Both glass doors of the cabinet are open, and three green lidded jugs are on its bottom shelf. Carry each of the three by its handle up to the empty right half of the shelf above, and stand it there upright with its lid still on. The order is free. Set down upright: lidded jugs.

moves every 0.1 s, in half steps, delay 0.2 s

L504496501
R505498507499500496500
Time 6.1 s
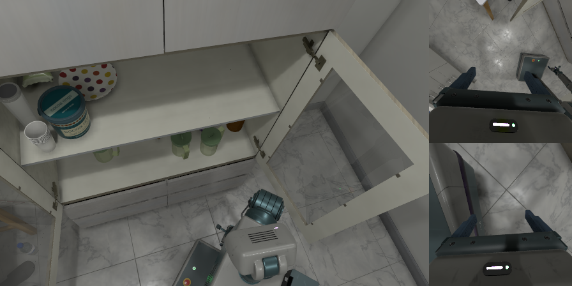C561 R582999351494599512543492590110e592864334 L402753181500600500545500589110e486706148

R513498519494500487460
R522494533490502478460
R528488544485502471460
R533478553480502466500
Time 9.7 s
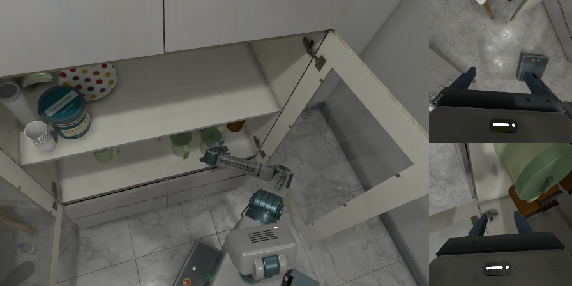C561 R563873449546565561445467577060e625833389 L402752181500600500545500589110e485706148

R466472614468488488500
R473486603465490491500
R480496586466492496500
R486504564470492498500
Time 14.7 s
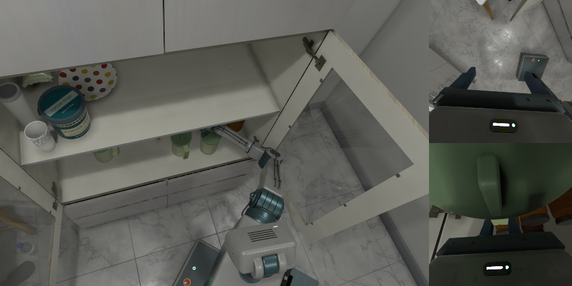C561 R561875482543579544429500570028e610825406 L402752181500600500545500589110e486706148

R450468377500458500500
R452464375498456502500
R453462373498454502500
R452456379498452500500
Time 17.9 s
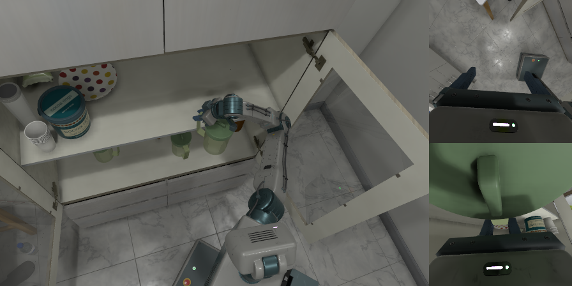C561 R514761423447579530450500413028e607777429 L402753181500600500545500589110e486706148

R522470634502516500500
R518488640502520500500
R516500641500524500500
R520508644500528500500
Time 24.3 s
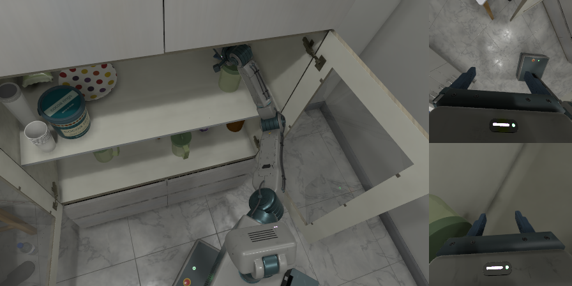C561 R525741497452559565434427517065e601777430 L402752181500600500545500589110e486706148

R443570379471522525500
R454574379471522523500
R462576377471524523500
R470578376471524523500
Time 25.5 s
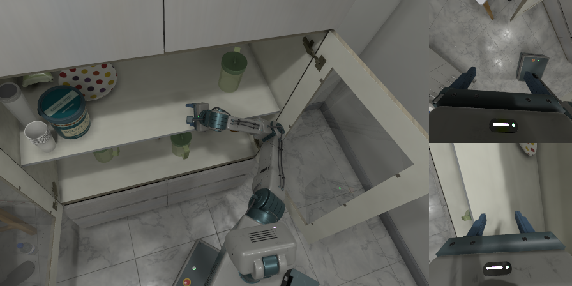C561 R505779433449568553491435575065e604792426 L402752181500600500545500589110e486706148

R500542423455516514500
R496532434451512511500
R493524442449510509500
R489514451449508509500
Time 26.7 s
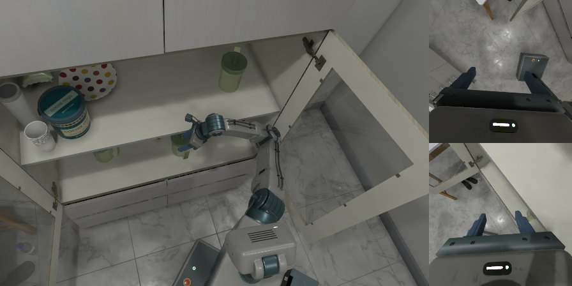C561 R500791405444583503522512597065e601798424 L402752181500600500545500589110e486706148

R511598504500548500500
R513614517504548501500
R516626525508546501500
R518634534508544501500
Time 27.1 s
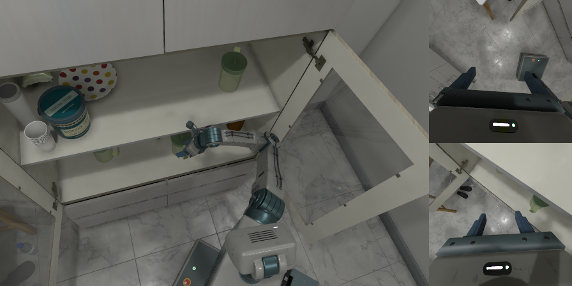C561 R501806405447583514548516586065e603807420 L402752181500600500545500589110e486706147

R521636541510540500500
R526634548511538498500
R531634551513534496500
R532632555513534496500
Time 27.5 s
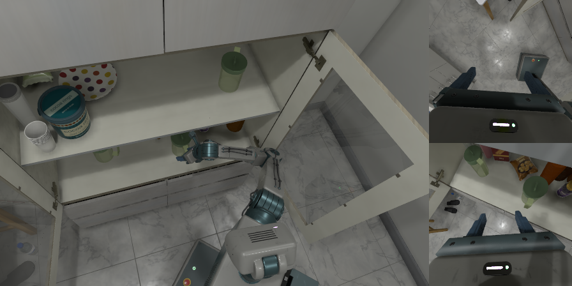C561 R503829410452582531568513572065e609823408 L402752181500600500545500589110e486706148

R534632557513532496500
R534630559513530494500
R534626559513528494500
R530616555511526496500
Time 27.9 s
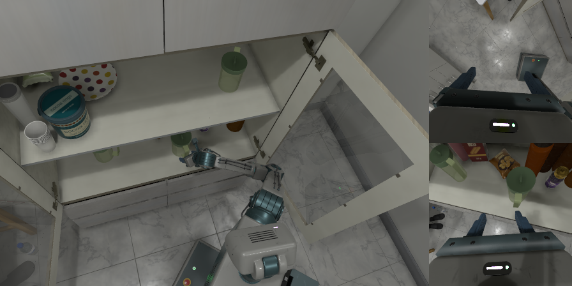C561 R509852420461580545581507558065e615836392 L402752181500600500545500589110e486706148

R523604549511524498500
R517586542509520498500
R510566532506514499500
R504540521504508499500
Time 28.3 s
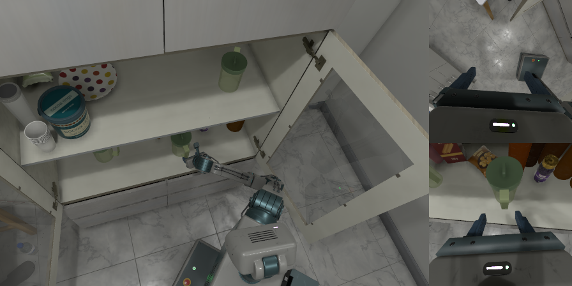C561 R513870428470578555589502546065e616845380 L402752181500600500545500589110e486706148

hold
R502504502
hold
hold
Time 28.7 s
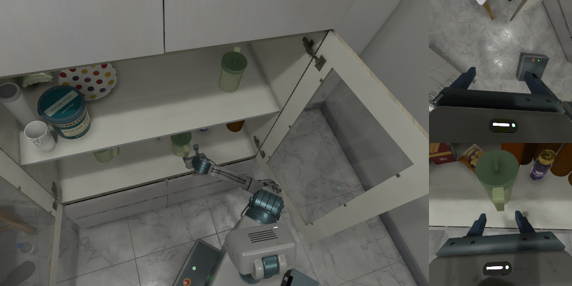C561 R514880432475577559592500540065e614848374 L402753181500600500545500589110e486706148

R495512515500502502500
R488530532
R481550549
R479564555500502500500
R480564553
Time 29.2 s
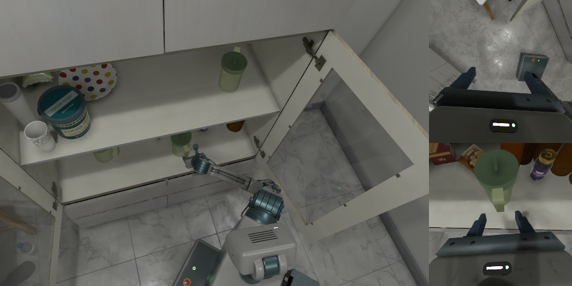C561 R513882434475577559592500539065e613849374 L402752180500600500545500589110e486706148

R483558546
R487544536
R491532527
R495518515
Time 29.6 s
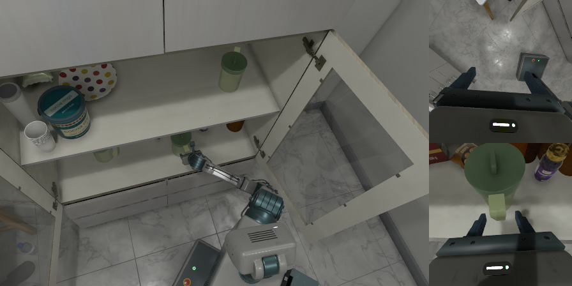C561 R509893444475577559592500538065e606851374 L402753181500600500545500589110e486706148

hold
hold
R502498500500500500460
R502498500500500500460
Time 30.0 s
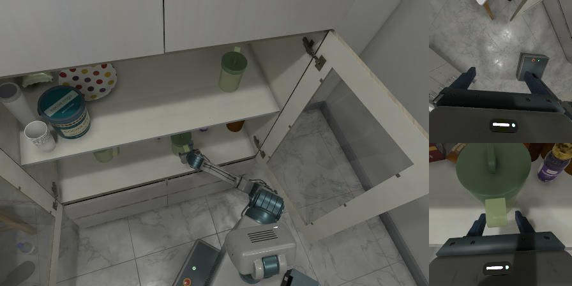C561 R508897447475577559592500539065e602852374 L402753181500600500545500589110e486706147

R502498500500500500460
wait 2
R502498500500500500460
R502498500500500500472
hold
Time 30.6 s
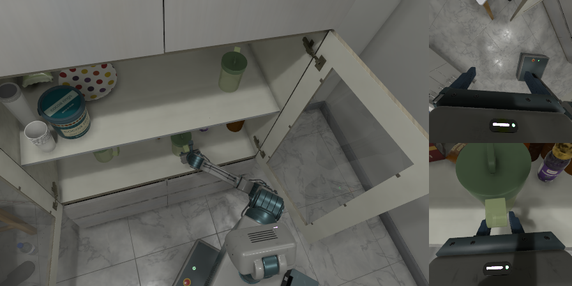C561 R508897447475577559592500539037e602852374 L402753181500600500545500589110e486706148

hold
hold
R502496500
R502486500
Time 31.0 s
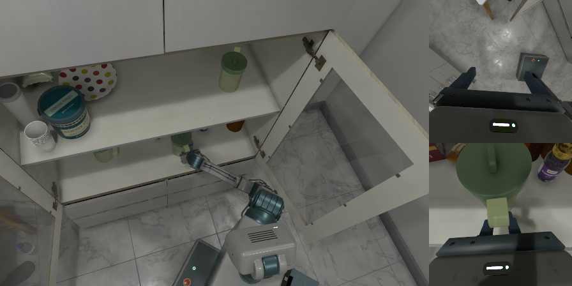C561 R508897447475577559592500539028e602852375 L402753181500600500545500589110e486706148

R502470500
R500448500
R500436500
R502448500
R502470500
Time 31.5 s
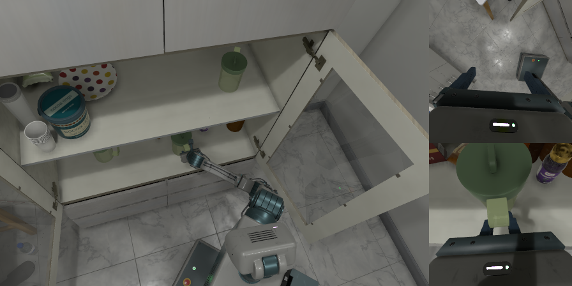C561 R508894447476577559592500539028e603851376 L402752181500600500545500589110e486706148

hold
hold
R502498500502500502500
hold
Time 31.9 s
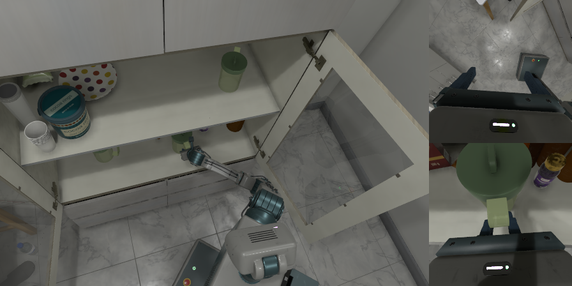C561 R508887447475577559592500539028e604849379 L402752181500600500545500589110e486706148

hold
R497478483502490500500
R493458464502482500500
R488432443500470500500
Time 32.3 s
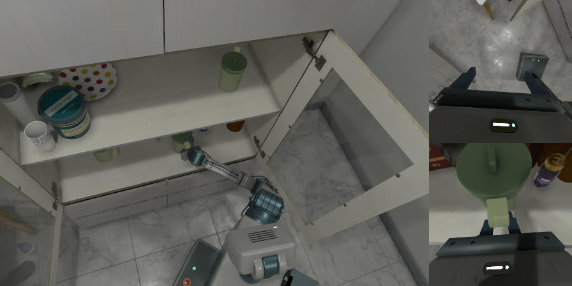C561 R508887447475576559592500539028e605849379 L402752181500600500545500589110e486706148

R487418428500464500500
R485408420500456500500
R483408415502454500500
R479414415502452500500
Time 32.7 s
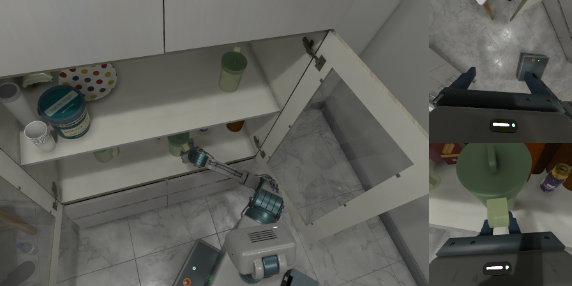C561 R506876437465576554584500554028e609847380 L402752181500600500545500589110e486706148

R479424415500452500500
R479434419500452500500
R478442421500452500500
R478448425500454502500
